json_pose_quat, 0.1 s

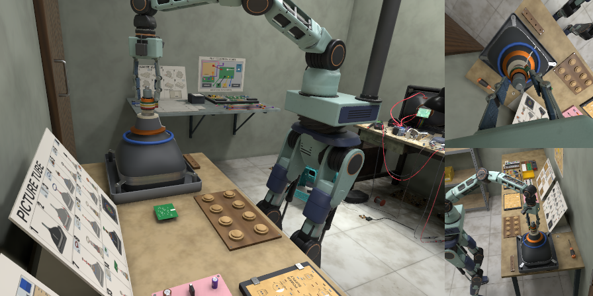R 637 -189 307, 0 0 -100, -84 54 0, 56. Base. Camera 857 801 480, -44 -83 -34, -89 45 6
{"arm": {"position": [0.637, -0.189, 0.307], "rotation": [0.000, -0.477, 0.879, 0.002], "gripper": 0.056}, "base": [0.000, 0.000, 0.000]}

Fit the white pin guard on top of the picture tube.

{"arm": {"position": [0.637, -0.189, 0.311], "rotation": [0.000, -0.478, 0.878, 0.003]}}
